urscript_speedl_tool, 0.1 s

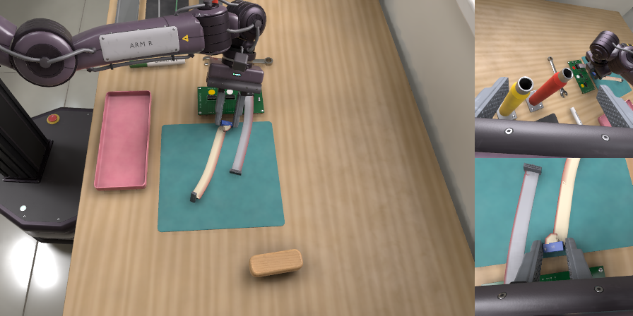R 1 671 465, -15 81 -57, -98 -18 0, 28. L -86 427 859, 61 56 -56, -40 -39 -83, 110. Camera 693, 3 87 48, 100 -3 0

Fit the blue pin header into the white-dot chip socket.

speedl(in_tool([0.014, -0.003, -0.001, -0.31, -0.53, -0.19]), a=5) # right
rq_move(190) # right
speedl(in_tool([0.000, 0.000, 0.000, 0.00, 0.00, 0.00]), a=5) # left
rq_move(0) # left
